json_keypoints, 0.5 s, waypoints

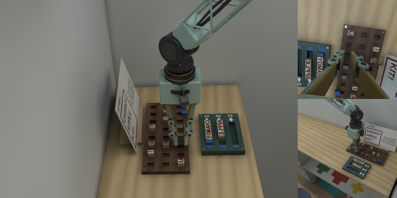R 551 641 944, 0 0 -100, 0 100 0, 19. Base. Camera -440 648 1850, 80 7 -60, 4 -100 -6
{"arm": {"points": [551.2, 640.9, 1063.9, 550.7, 621.8, 943.9, 550.8, 660.6, 944.0]}, "base": [0.0, 0.0, 0.000]}

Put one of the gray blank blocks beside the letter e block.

{"arm": {"points": [561.3, 563.6, 1083.9, 560.6, 548.1, 964.0, 560.6, 579.1, 963.9]}, "base": [-0.2, 0.1, 0.000]}
